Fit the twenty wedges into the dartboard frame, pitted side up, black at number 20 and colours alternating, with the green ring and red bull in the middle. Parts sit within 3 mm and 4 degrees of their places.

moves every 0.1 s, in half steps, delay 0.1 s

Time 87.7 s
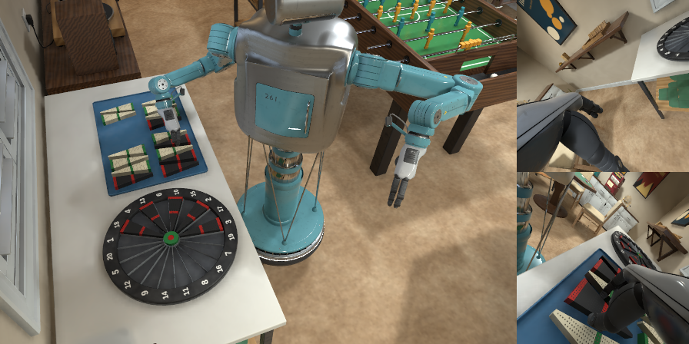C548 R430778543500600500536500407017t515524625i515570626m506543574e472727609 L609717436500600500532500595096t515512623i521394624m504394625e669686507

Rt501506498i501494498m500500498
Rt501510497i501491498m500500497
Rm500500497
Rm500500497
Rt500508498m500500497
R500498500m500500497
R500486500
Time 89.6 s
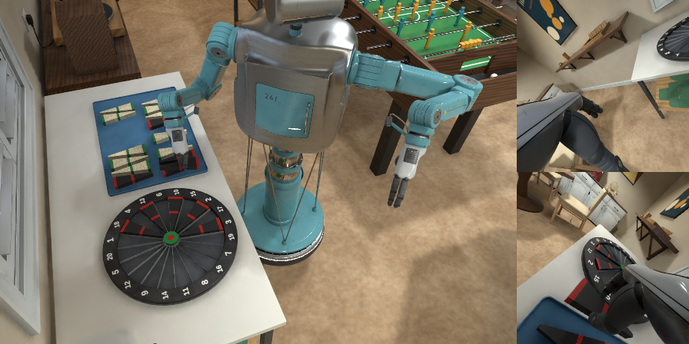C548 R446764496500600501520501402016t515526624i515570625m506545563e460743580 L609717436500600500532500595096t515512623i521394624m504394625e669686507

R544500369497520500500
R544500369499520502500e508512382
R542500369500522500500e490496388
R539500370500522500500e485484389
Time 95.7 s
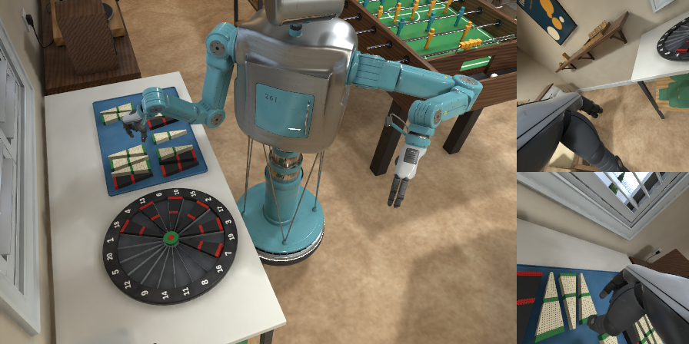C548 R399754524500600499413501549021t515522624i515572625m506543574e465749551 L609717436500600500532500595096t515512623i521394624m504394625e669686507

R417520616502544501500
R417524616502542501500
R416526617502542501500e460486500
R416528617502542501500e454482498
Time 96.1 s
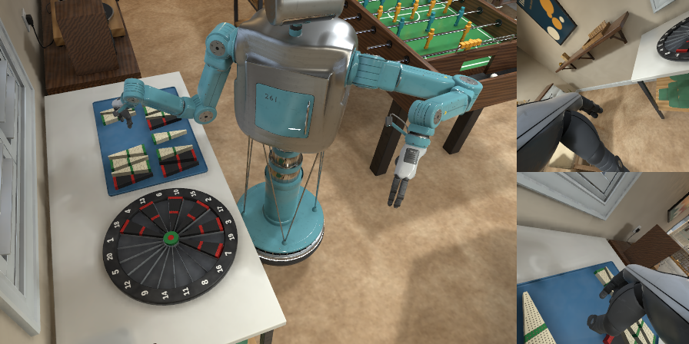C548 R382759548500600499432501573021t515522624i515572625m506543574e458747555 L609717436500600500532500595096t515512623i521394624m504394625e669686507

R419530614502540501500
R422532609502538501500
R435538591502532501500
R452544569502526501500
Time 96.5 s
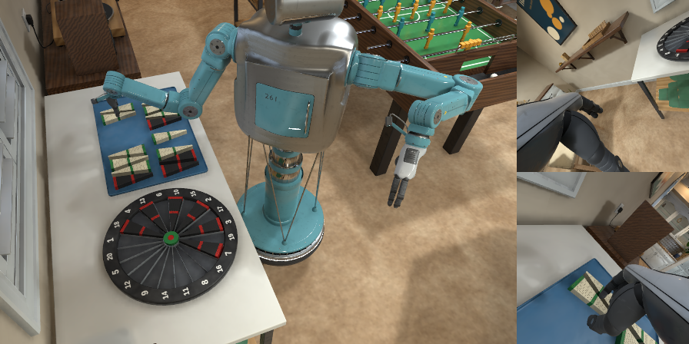C548 R365765571501600499455501589021t515522624i515572625m506543574e446742556 L609717436500600500532500595096t515512623i521394624m504394625e669686507

R474544538
R489538514500506503500
R499524502
R500510500
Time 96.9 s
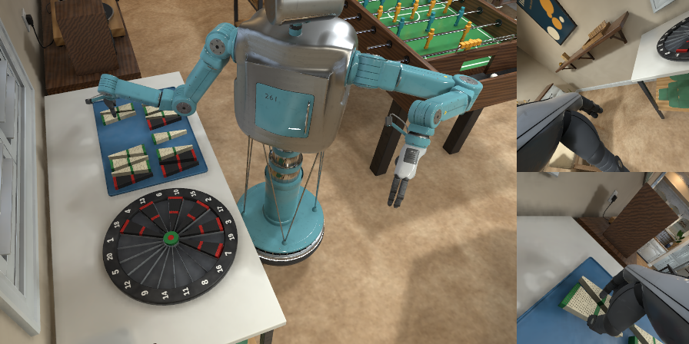C548 R361773578500600500464500593021t515522624i515572625m506543574e442740557 L609717436500600500532500595096t515512623i521394624m504394625e669686507

hold
hold
hold
R498518499500494500500
R496532499500490500500
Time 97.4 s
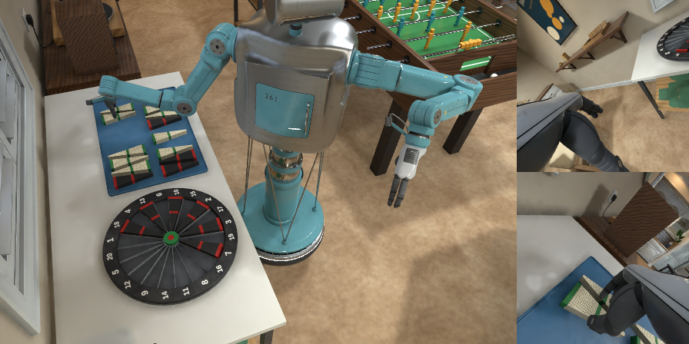C548 R361774578500600500464500593021t515522624i515572625m506543574e442740557 L609717436500600500532500595096t515512623i521394624m504394625e669686507

R497526500
hold
R500502500
hold
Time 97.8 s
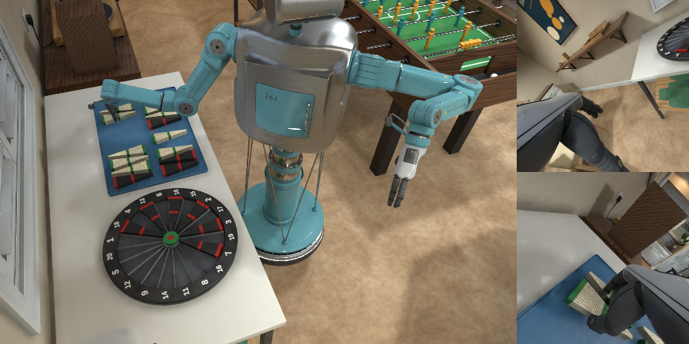C548 R360778578500600500460500592021t515522624i515572625m506543574e443741558 L609717436500600500532500595096t515512623i521394624m504394625e669686507

Rt500502500i500498500
Rt500504500i500495500
R500502500t500504500
Rt500501500i500498500
Rt501503499i501497499
Rt501507499i501493499m500500497
Rt501509498i501491498
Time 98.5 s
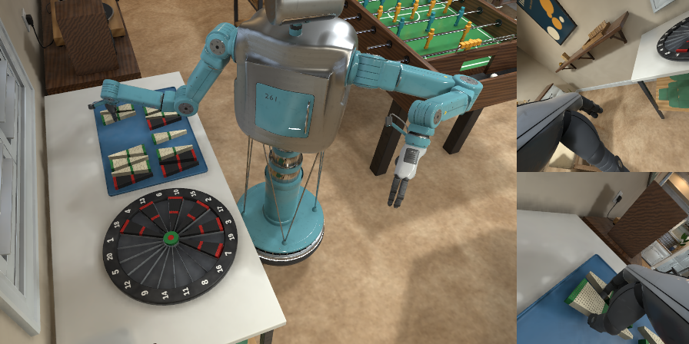C548 R360778578500600500460500592017t515524624i515570625m506543574e443741558 L609717436500600500532500595096t515512623i521394624m504394625e669686507

Rm500500497
Ri501491498m500500497
Rm500500497
R500498500m500500497
R500484500
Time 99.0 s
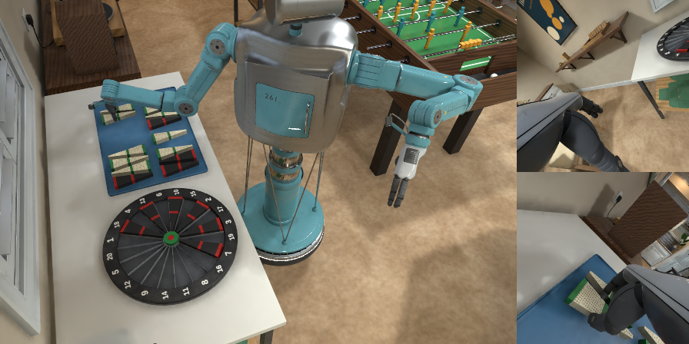C548 R360778578500600500460500592016t515525624i515569625m506543569e443741558 L609717436500600500532500595096t515512623i521394624m504394625e669686507

R501466498m500500497
R509440484500494500500
R525420466500486500500m500500497
R553418435501474498500e531518498
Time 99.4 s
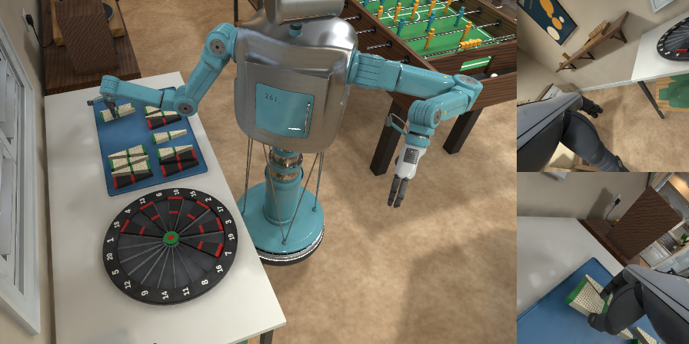C548 R361772577500600500458500591016t515525624i515569625m506543566e443740557 L609717436500600500532500595096t515512623i521394624m504394625e669686507

R579428409501462498500
R593438394501456498500m500501499e561528468
R596444390500454497500e559522457
R595448388500454497500e551516465
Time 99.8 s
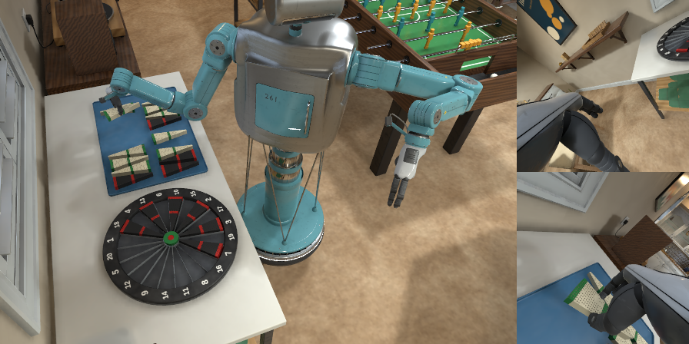C548 R375756560499600501438499578017t515525624i515569625m506544564e452745554 L609717436500600500532500595096t515512623i521394624m504394625e669686507

R592452389500454497500e543510465
R592458389500456497500e551506438
R591462386498456499500e562502416
R590468385498454499500e565496419
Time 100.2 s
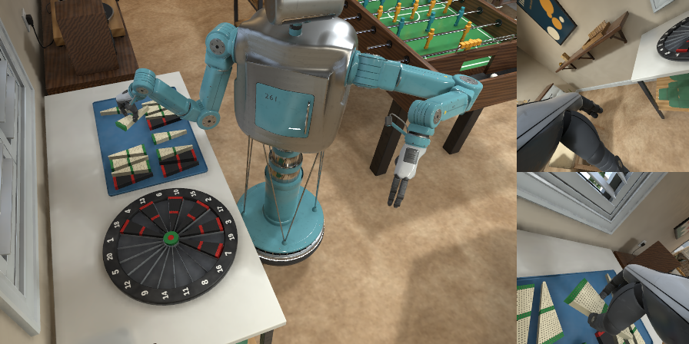C548 R394746537499600501416499554017t515525624i515569625m506544563e463748545 L609717436500600500532500595096t515512623i521394624m504394625e669686507

R588474384500454497500e564492433
R584480383501454498500e557490450
R582486382500454500500e549490464
R579494379498454499500e538494478
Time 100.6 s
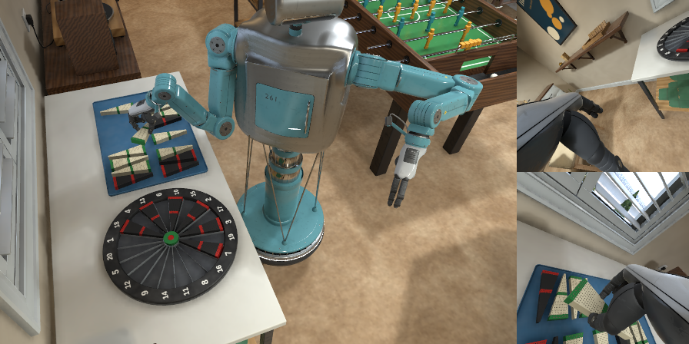C548 R412740512499600500403499523017t515525624i515569625m506544563e476747531 L609717436500600500532500595096t515512623i521394624m504394625e669686507

R577502378498456499500e522494487
R576510377500454497500e505498494
R574518376500454497500e485498497
R574524373498454499500e465498497
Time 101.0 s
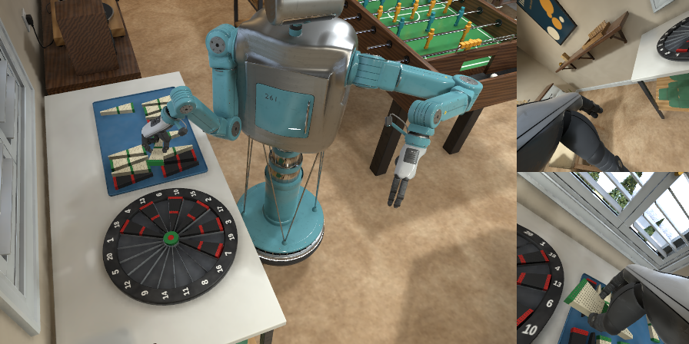C548 R429740487499600501400499491017t515525624i515569625m506544563e481746528 L609717436500600500532500595096t515512623i521394624m504394625e669686507

R571530373498454499500e449496492
R568538374498454499500e461490482
R567544373498454499500e474484471
R566548370498454499500e483480463
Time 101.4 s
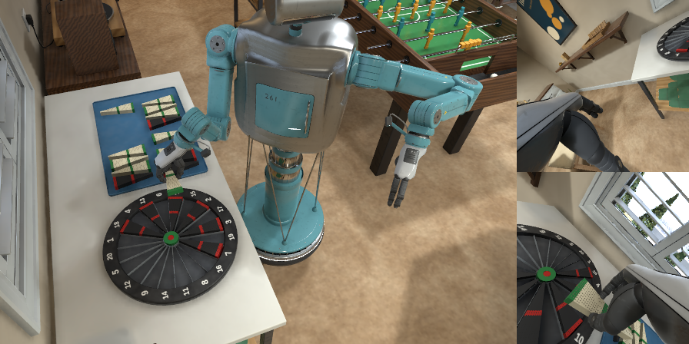C548 R443746461499600501409500459017t515525624i515569625m506544563e473744525 L609717436500600500532500595096t515512623i521394624m504394625e669686507

R564552369497454498500e476476455
R563554367497454498500e456464448
R562556372497456498500e439450441
R554556386497460498500e448444439
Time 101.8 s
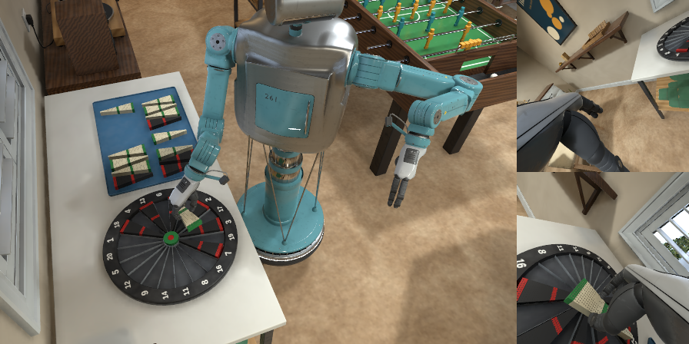C548 R457756433499600501427500431017t515525624i515569625m506544563e468739516 L609717436500600500532500595096t515512623i521394624m504394625e669686507

R544554406500468497500e478450446
R526546442500480497500e499472467
R512536474497490498500e504494491
R502522494
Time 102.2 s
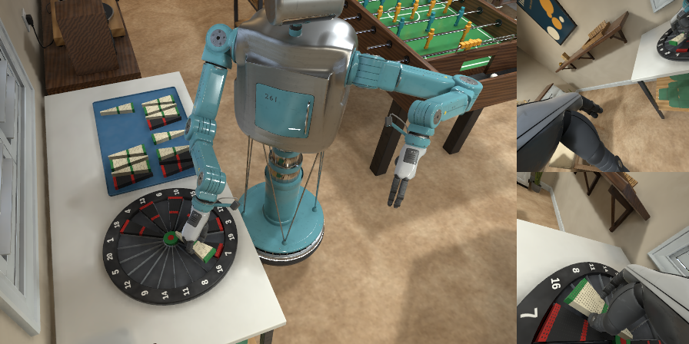C548 R466767413499600502445501417017t515525624i515569625m506544563e462729504 L609717435500600500532500595096t515512623i521394624m504394625e669686507

hold
hold
hold
hold
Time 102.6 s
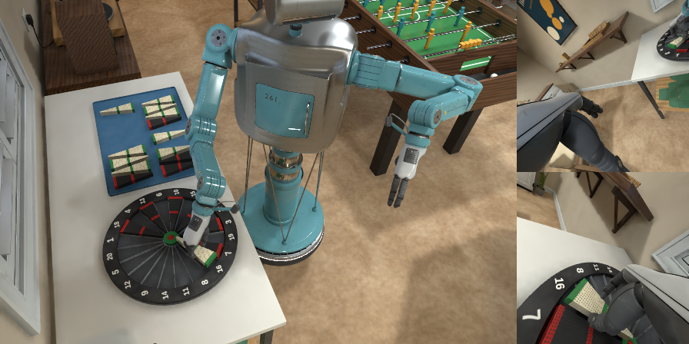C548 R466769413500600500446500416017t515525624i515569625m506544563e462729505 L609717436500600500532500595096t515512623i521394624m504394625e669686507

hold
R501504498495500494500
R501506498492500487500
R498512499492500487500
R497516500493500490500
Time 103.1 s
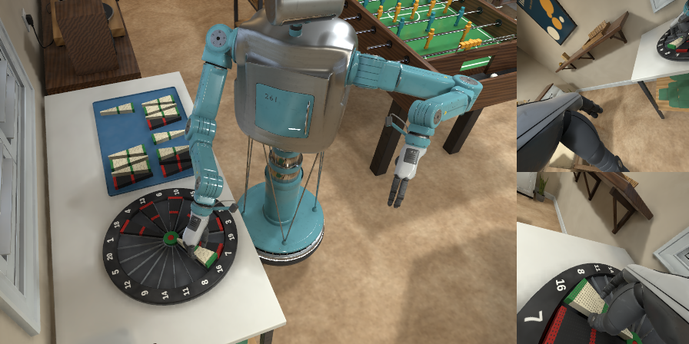C548 R467770412506600496446500416017t515525624i515569625m506544563e462730506 L609717436500600500532500595096t515512623i521394624m504394625e669686507

R496518502495500494500
R498514503
hold
R499502502
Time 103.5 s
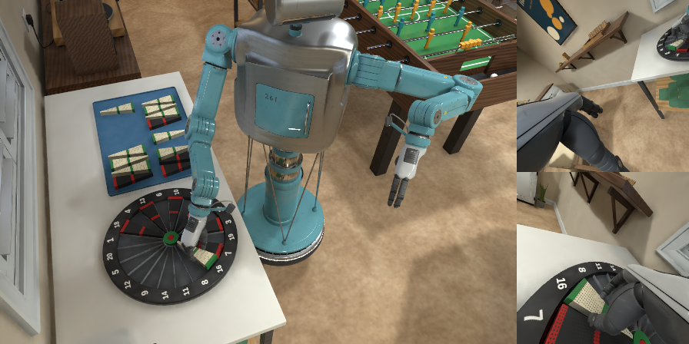C548 R466774413509599493446499416017t515525624i515569625m506544563e461732509 L609717436500600500532500595096t515512623i521394624m504394625e669686507

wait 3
R500502500t500504499i500496499
Rt500499500i500499500
Ri500501500
R500502500t500498500i500502500
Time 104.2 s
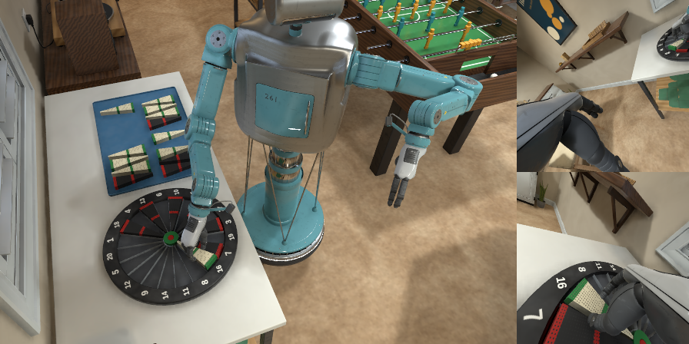C548 R466774413509599493446499416018t515524624i515569625m506544563e461732509 L609717436500600500532500595096t515512623i521394624m504394625e669686507

hold
R500500500
R500488500
R498472506
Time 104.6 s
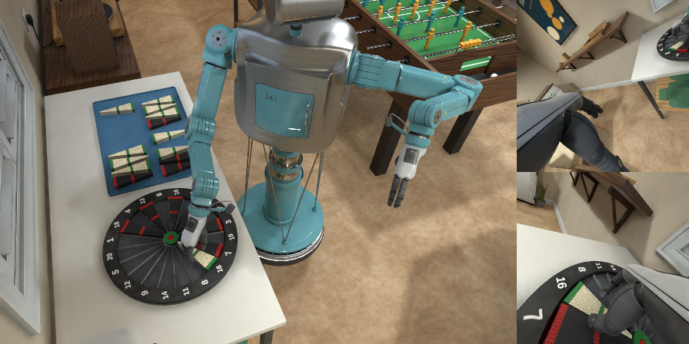C548 R466774413509599493446500416019t515523624i515571625m506544563e461732509 L609717436500600500532500595096t515512623i521394624m504394625e669686507

R485458531500496500500m500499504e462500522
R468456563502490501500i500501500m500499507e439510549
R454464596502486501500m500499507e427520578
R447476615502482501500t500499501m500500506e424520600
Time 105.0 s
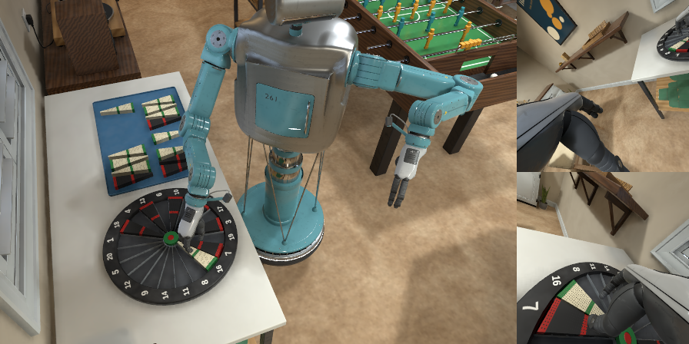C548 R463766419509599494449499414020t515522624i515572625m506543567e454733514 L609717435500600500532500595096t515512623i521394624m504394625e669686507

R443484624502482501500e421510613
R443486627502482501500
R445486628504482501500m500501502
R445488628504480501500
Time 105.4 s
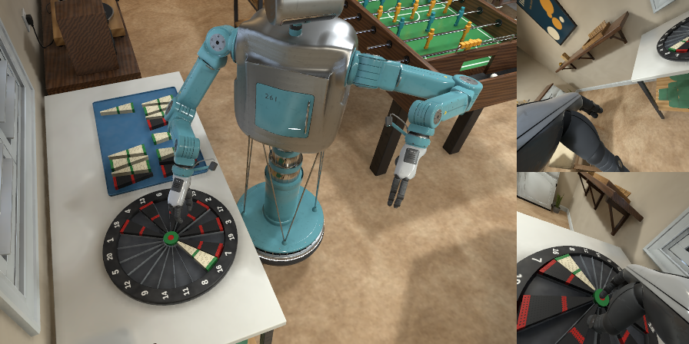C548 R452762444508600495460499408022t515521625i515572625m506543573e438735537 L609717436500600500532500595096t515512623i521394624m504394625e669686507

R447490630503480502500
R448490628502482501500
R455490618502484501500
R462492606502484501500
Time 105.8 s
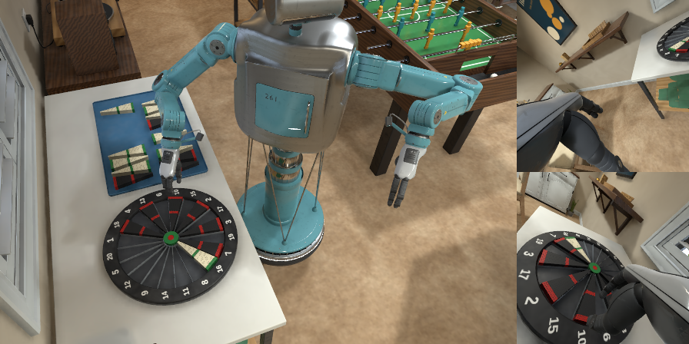C548 R441760472507600497472499404022t515521625i515573625m507544574e425725566 L609717436500600500532500595096t515512623i521394624m504394625e669686507

R466494599502484501500e501436610
R465496601502484501500e547480612
R461498610502486501500e572492615
R457500620500484503500e574472612
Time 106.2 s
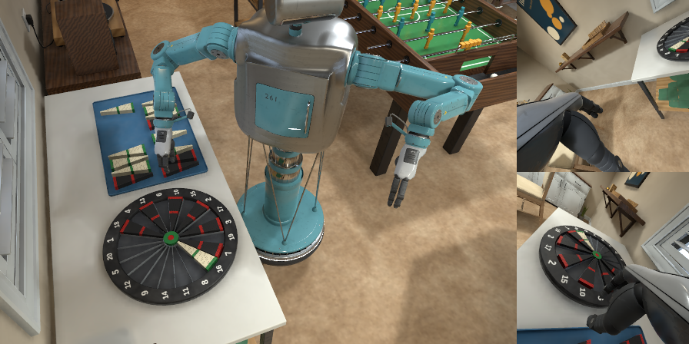C548 R434758493507600498484499401022t515521625i515573625m507544574e425712590 L609717435500600500532500595096t515512623i521394624m504394625e669686507

R456502627502482504500e583470603
R456502631502482504500e606496585
R456504634502482504500e619526558
R459508634502482501500e611536535
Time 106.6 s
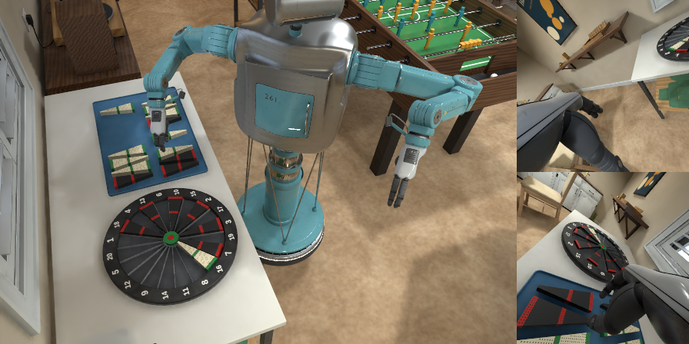C548 R425758520505600499496499400022t515521625i515573625m507544574e444708612 L609717436500600500532500595096t515512623i521394624m504394625e669686507

R462510633502482501500e591532518
R463512634502482501500e567520510
R468514635502482501500e548512506
R468516635502482501500e527494510
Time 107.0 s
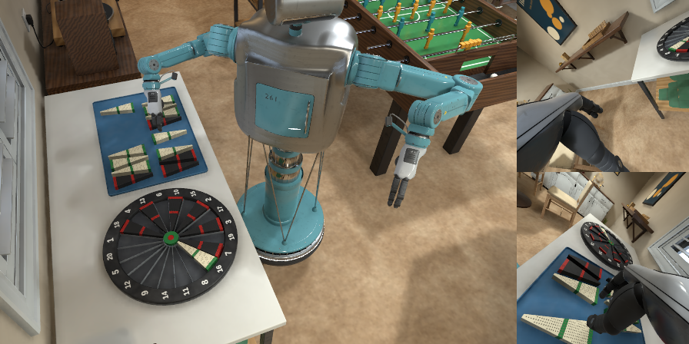C548 R417759548503600500509499400022t515521625i515573625m507544574e464714617 L609717436500600500532500595096t515512623i521394624m504394625e669686507

R468516635502482501500e512494507
R469516636502480501500e500500500
R473518634500480500500
R474520633502482501500
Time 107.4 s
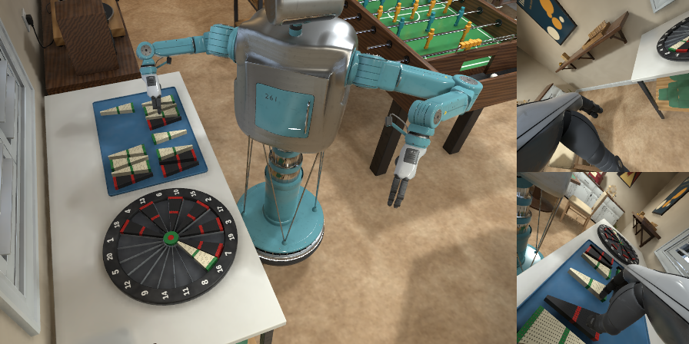C548 R410762576501600500523500403022t515521625i515573625m507544574e467714618 L609717436500600500532500595096t515512623i521394624m504394625e669686507

R476524627502484501500
R481534603502486501500
R487542575502490501500
R495542541
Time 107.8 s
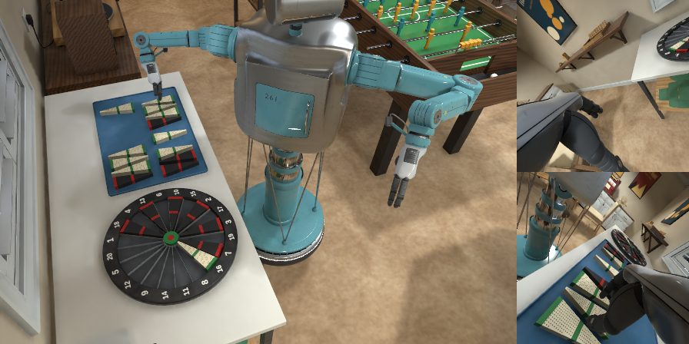C548 R405766602500600499534499406022t515521625i515573625m507544574e462709619 L609717436500600500532500595096t515512623i521394624m504394625e669686507

R502538514501498498500
R503524500
hold
R502502501
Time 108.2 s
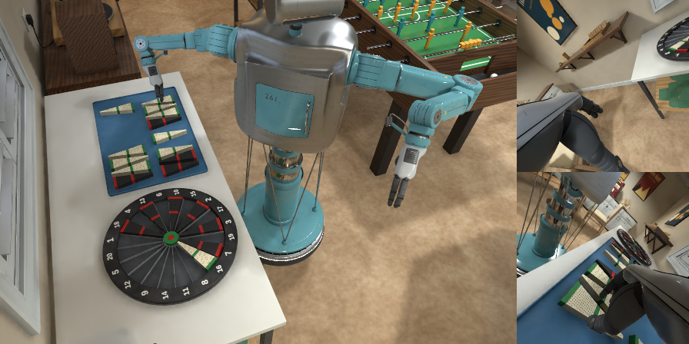C548 R404773607500600499537499407022t515521625i515573625m507544574e458711617 L609717436500600500532500595096t515512623i521394624m504394625e669686507

hold
hold
hold
R503518502
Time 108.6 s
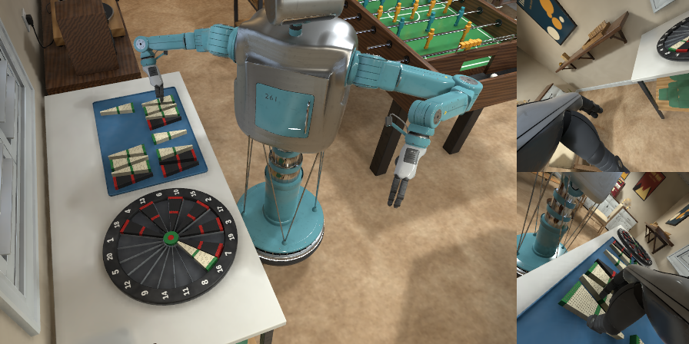C548 R404774607500600500536500407022t515521625i515573625m507544574e458711617 L609717436500600500532500595096t515512623i521394624m504394625e669686507

R505532506
R504526505
R502510501
hold
